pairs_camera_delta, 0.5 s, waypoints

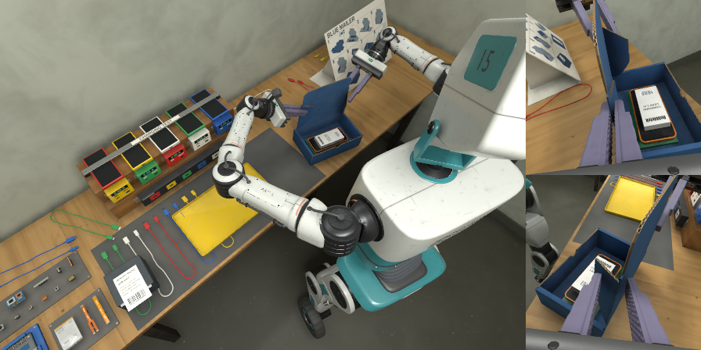R 324 -309 1208, -57 79 23, -74 -61 29, 34. L 151 -242 1173, 78 -8 63, 41 82 -41, 5. Base. Camera 1049, -1 -52 -85

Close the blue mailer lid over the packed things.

R: position x=+4 y=+5 z=+0 rotation rx=+3.5 ry=-1.5 rz=+0.7 grip=-1 | L: position x=+3 y=+7 z=+2 rotation rx=+3.4 ry=-1.5 rz=+0.3 grip=-5 | base forward=+0 left=+0 turn_left=+0.0
